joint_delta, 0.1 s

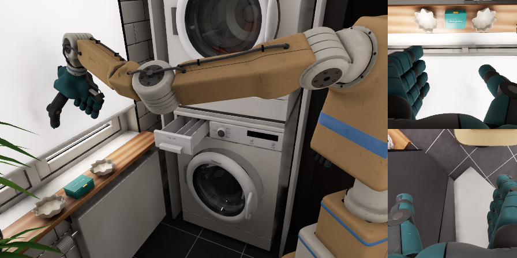R joints 0 4 109 4 -108 -89, 372 -257 737, 0 0 -100, 0 100 0, 156, tips 0 -96 181, 43 93 184, 14 93 184, -14 93 184, -43 93 184. L joints 35 72 50 51 -81 -74, 533 825 1066, 31 32 -89, -71 70 0, 106, tips 0 68 181, 43 -64 184, 14 -64 184, -14 -64 184, -43 -64 184. Torso joints 543. Camera -418 663 1424, 85 -25 -46, -31 -95 -5

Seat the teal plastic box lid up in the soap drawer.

R501500507500494501500 L504504500503497499501t500501500i500500500m500500500r500500500l500500500 T476
